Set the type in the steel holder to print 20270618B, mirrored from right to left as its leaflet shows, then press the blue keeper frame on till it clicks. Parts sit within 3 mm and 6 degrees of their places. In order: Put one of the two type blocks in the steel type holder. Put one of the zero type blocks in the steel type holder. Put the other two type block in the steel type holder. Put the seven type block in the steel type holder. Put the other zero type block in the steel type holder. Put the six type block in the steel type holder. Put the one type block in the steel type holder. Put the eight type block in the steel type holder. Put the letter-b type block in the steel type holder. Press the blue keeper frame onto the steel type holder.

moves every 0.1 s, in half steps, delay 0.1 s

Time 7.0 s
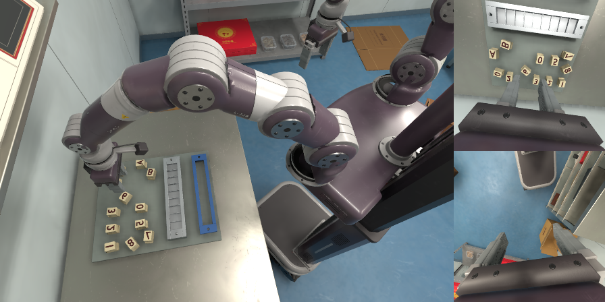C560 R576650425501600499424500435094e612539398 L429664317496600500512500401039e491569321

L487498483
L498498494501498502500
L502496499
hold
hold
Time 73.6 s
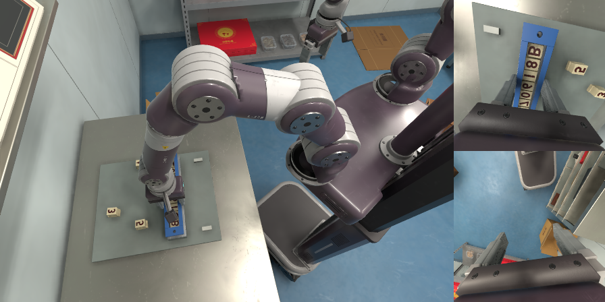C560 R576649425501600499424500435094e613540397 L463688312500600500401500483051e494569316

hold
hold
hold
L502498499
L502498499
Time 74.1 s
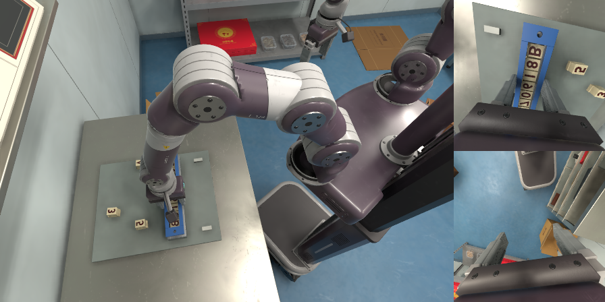C560 R576649425501600500424500435094e613540397 L463688312500600500401500483051e494569316

hold
hold
hold
L502502501
L504508501
L504512501
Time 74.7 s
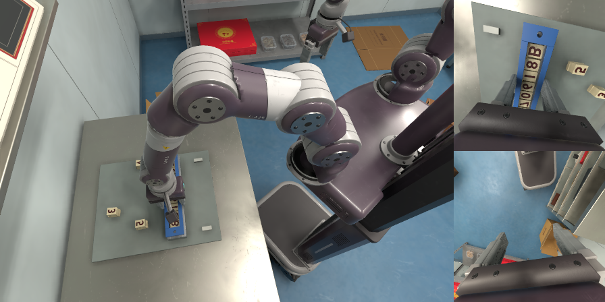C560 R576649425501600500424500435094e613540397 L463689312500600500401500483051e494570316

L502514501
L502514501
L502512501
L502510501
L502506499
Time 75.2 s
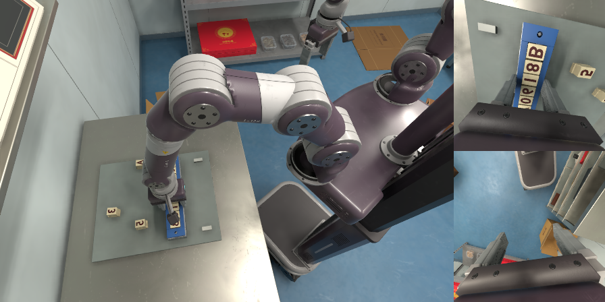C560 R576649425501600500424500435094e613540397 L463694313500600500401500483051e492573316

hold
L502500501500500500500
hold
hold
L502506499
L502514499
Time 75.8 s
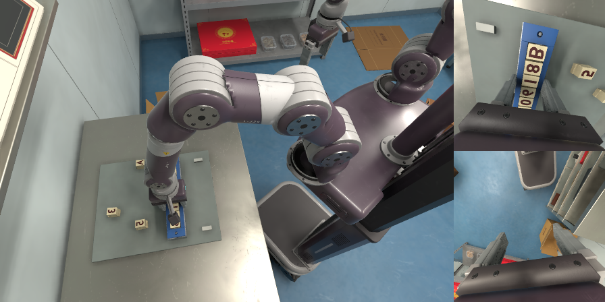C560 R577649425501600500424500435094e612540397 L463694313499600500401499483051e492574316

L502520499
L502524501
L502524501
hold
hold
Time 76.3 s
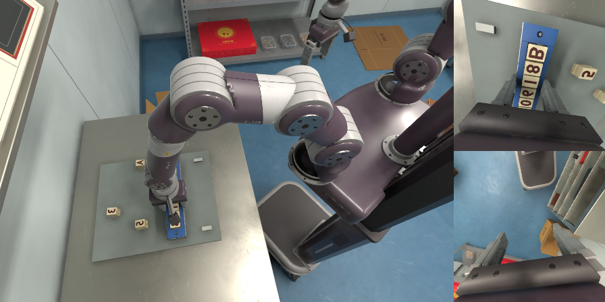C560 R577650425501600499424500435094e612540397 L463695312499600500401499483051e491575316

L502514501
L502506501
L502500501
L502496501
hold
hold
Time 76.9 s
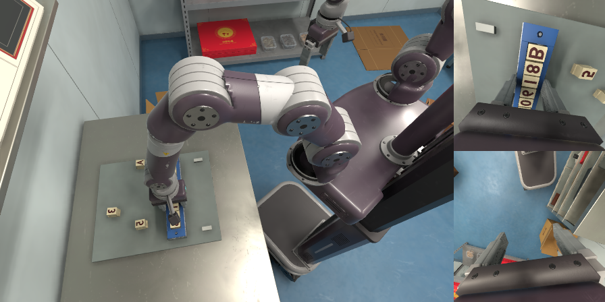C560 R576649425501600500424500435094e613540397 L463695312499600500401499483051e492574316

L502496501502500499515
L502498501
hold
L502496499
L502484499
L502468499
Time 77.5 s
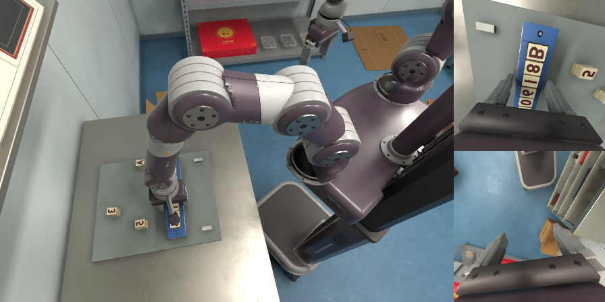C560 R576649425501600499424500435094e613540397 L463694313500600501401500483066e492574316

L504446499
L502426499
L504416501499500498500
L502414501
L502428499
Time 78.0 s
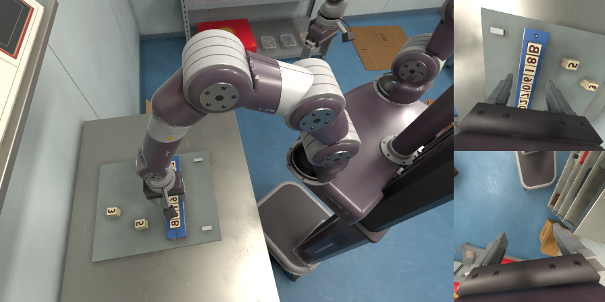C560 R577649425501600499424500435094e613540397 L463679312499600501401499483066e499562317

L502448499
L502474499
L502492499
hold
L502498501
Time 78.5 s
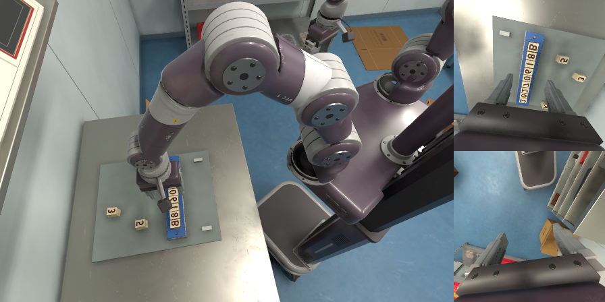C560 R577649425501600500424500435094e613540397 L463667312500600501401500483066e505556317

hold
hold
L504496501
hold
hold
hold
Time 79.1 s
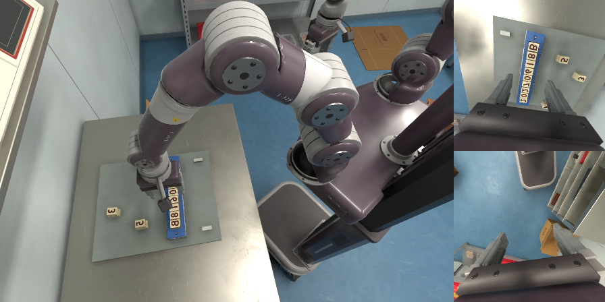C560 R577649425501600500424500435094e613540397 L463667313500600501401500483066e506555317

hold
hold
hold
hold
hold
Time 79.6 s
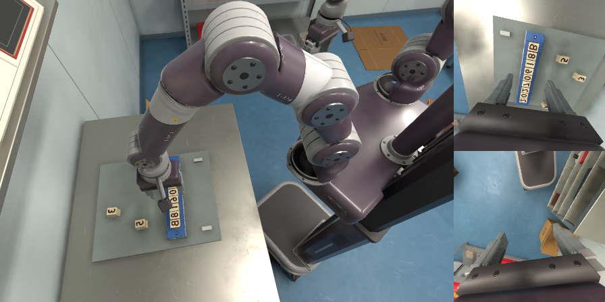C560 R577649425501600500424500435094e613540397 L463667313500600501401500483066e506555317

hold
hold
hold
hold
hold
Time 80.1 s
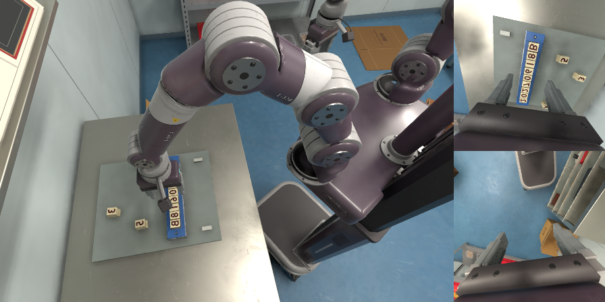C560 R577649425501600500424500435094e613540397 L463667313500600501401500483066e506555317

done
